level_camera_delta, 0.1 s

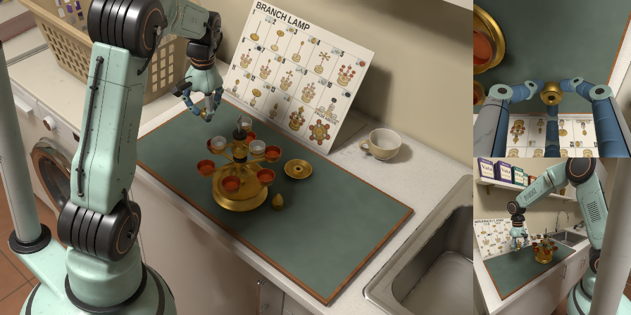R -81 873 1085, 0 100 0, -29 -1 96, 28, tips 0 -21 146, 18 10 145, -21 13 146. Base. Camera 1014, 0 69 72, 100 0 0

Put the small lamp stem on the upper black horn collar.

R515461470499500500485t500507497i494497497m509492495 B500500500
